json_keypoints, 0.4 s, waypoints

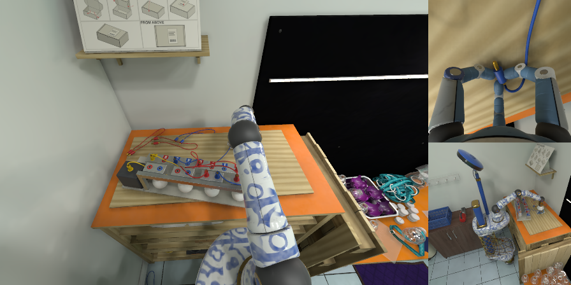R 664 -21 876, 1 3 -100, 92 39 2, 15, tips 0 -16 131, 15 8 132, -13 6 131. Base. Head -3 46. Camera 21 147 1597, 70 -3 -72, -5 -100 0
{"arm": {"points": [662.8, -25.2, 996.0, 647.8, -28.0, 875.7, 680.5, -14.4, 876.5], "thumb": [0.0, -16.1, 130.9], "index": [14.9, 7.9, 131.7], "middle": [-13.0, 5.8, 130.7]}, "base": [0.0, 0.0, 0.000], "head": [-0.049, 0.798]}

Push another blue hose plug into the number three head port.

{"arm": {"points": [662.9, -24.9, 1018.8, 654.9, -24.8, 898.6, 673.4, -17.0, 899.1], "thumb": [0.0, -12.1, 129.9], "index": [6.0, 3.7, 126.9], "middle": [-5.5, 2.9, 126.8]}, "head": [-0.050, 0.798]}
